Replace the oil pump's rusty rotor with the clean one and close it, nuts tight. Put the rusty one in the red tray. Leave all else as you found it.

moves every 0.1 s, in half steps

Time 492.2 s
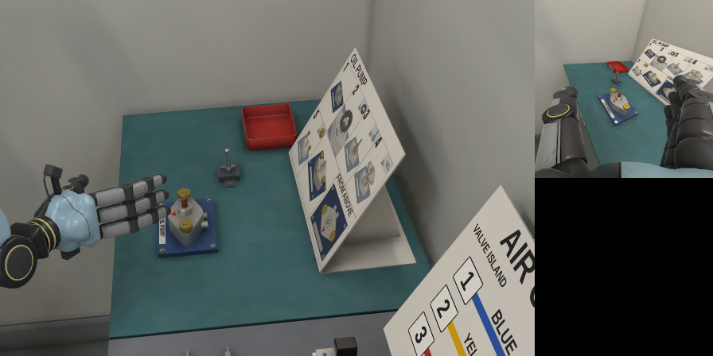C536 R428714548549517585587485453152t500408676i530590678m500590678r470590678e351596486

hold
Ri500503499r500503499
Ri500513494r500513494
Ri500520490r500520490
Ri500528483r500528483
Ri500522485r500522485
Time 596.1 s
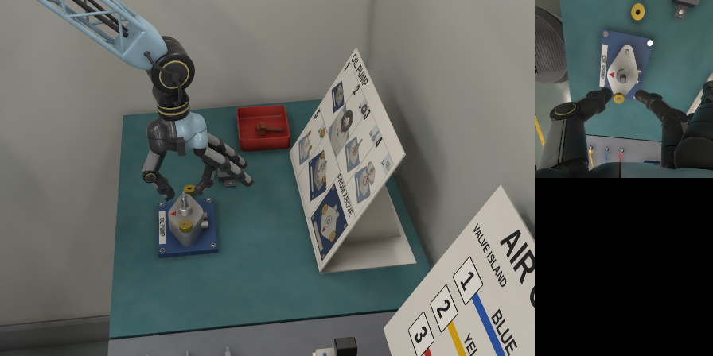C536 R453739584503600501598497520038t500468676i530624657m500530678r470624657e372593552

R498502543498538501500
R496500544499538503500
R498500543501536502500
R499502542500536500500e501506530
R497504541498538501500
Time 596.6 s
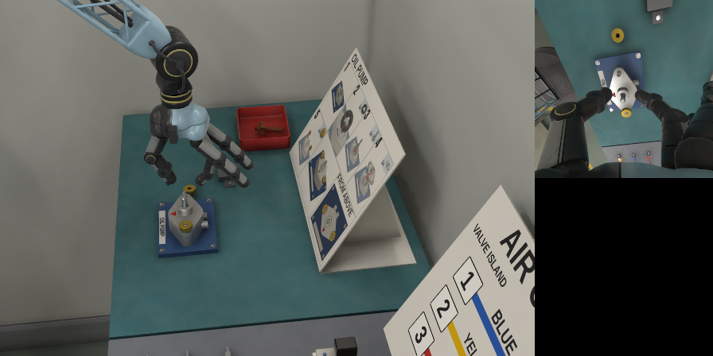C536 R453739595502600501599499486038t500468676i530624657m500530678r470624657e372594561

R497506541498538501500
R498510540500536500500
R498514540500534500500
R497526550501522502500
R495540563500510500500
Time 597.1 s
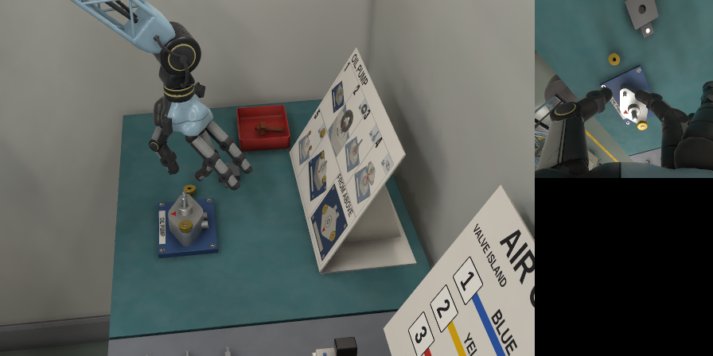C536 R452743607500600501592500460038t500468676i530624657m500530678r470624657e373597570

R495552563
R495552554
R497542539
R499528526
R498512513
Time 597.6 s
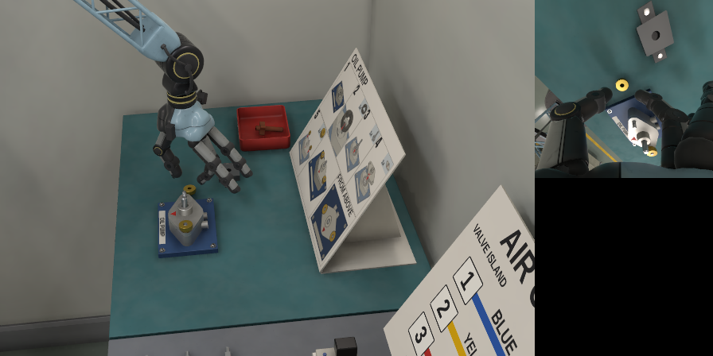C536 R451754618500600500591500460038t500468676i530624657m500530678r470624657e378604579

hold
R500500500
hold
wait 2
R500510500
R498520501501500502500
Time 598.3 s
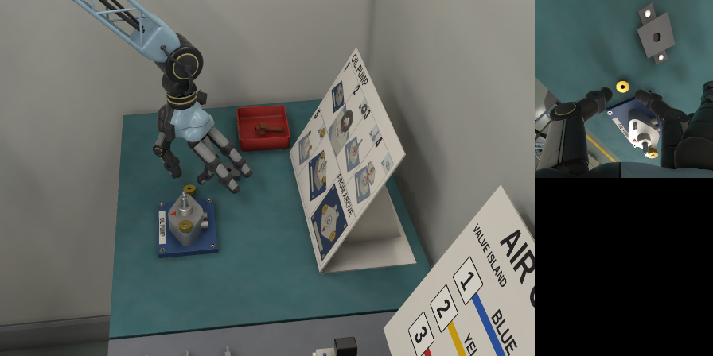C536 R451754618501600500592499460038t500468676i530624657m500530678r470624657e379605580

R498532501
R500534500
R500530500
R500522500
R500512500
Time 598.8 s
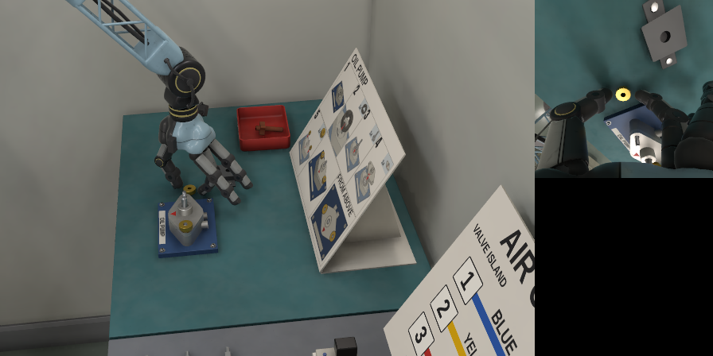C536 R451762619500600501592501460038t500468676i530624657m500530678r470624657e382609581

hold
hold
Rt500501500m500499500
Rt500505500m500495500
hold
Rt500505500m500495500
